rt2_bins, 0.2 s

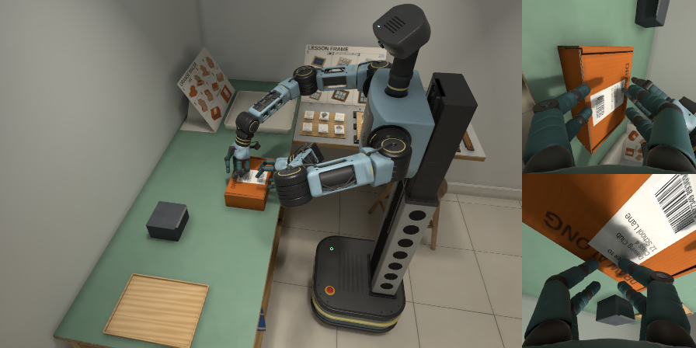R 583 16 92, 24 24 -94, -71 70 0, 25, tips 18 -21 131, 19 20 131, -19 20 131, -19 -20 131. L 453 53 116, 76 -4 -65, 65 0 76, 49, tips 19 33 131, 19 -33 131, -19 -33 131, -19 32 131. Base. Camera 271 984 1027, 15 -71 -68, -98 -18 -3

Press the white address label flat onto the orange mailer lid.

0 128 128 128 128 128 128 180 128 128 128 128 128 128 128 128 128 128 128 128 140 149 128 119 169 124 141 128 128 128 128 128 128 128 128 128 128 128 128 128 128 128
